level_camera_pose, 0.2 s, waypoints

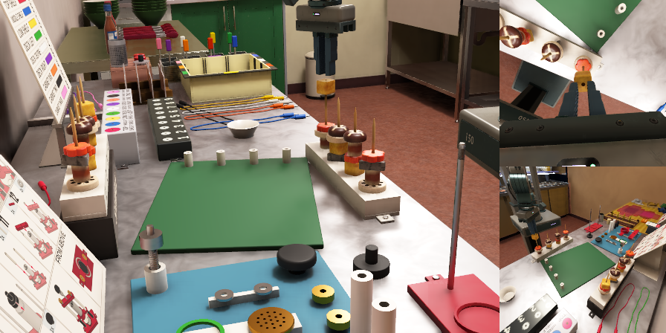R 138 224 1130, 1 100 -1, -68 1 74, 13. Base. Camera 422, -2 35 94, 100 5 0
R534556533501600499432501574013 B500500500

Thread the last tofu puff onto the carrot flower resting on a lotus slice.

R534558533
